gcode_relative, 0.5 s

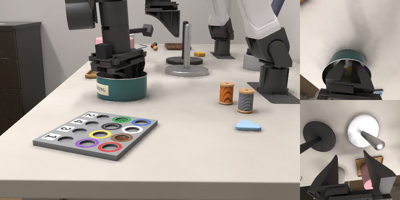R 271 16 114, -2 1 -100, -2 100 2, 75. L 385 314 15, -6 -8 -100, -80 60 0, 19. Camera 341 1063 193, 1 -96 -27, -100 -1 1

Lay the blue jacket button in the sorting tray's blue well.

T2 G91 G1 X2.3 Y28.7 Z55.7 A0.5 B-0.4 C1.4 S18.0
